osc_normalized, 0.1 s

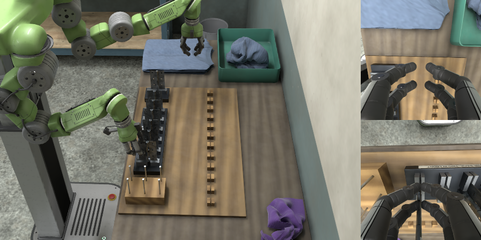R 375 -183 108, 26 0 -96, 0 100 0, 0, tips 18 -6 146, 18 7 146, -18 6 147, -18 -8 147. L 566 333 217, 0 7 -100, 100 0 0, 15, tips 19 15 147, 18 -15 147, -18 -15 147, -18 15 146. Base. Camera 611 -1375 1369, -4 73 -68, 100 5 -2

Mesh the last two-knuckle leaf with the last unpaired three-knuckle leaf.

[0.015, 0.000, -0.004, 0.000, 0.000, 0.000, 1.00, 0.000, 0.000, 0.000, 0.000, 0.000, 0.000, 0.000, 0.000, 0.000, 0.000, 0.000, 0.000, 0.000, 0.000, 0.000, 0.000, 0.000, 0.000, 0.77, 0.000, 0.000, 0.000, 0.000, 0.000, 0.000, 0.000, 0.000, 0.000, 0.000, 0.000, 0.000, 0.000, 0.000, 0.000]
